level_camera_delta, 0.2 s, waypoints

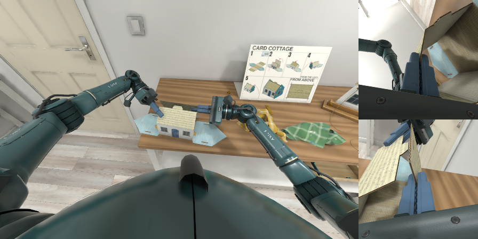R 66 393 401, -94 15 29, 19 -49 85, 1. L -80 408 378, 64 45 -62, 15 71 68, 1. Base. Head 4 49. Camera 524, 0 76 65, 100 0 0

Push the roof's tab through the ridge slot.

R498503496513500498499 L501501499502500500499 B500500500 E499499
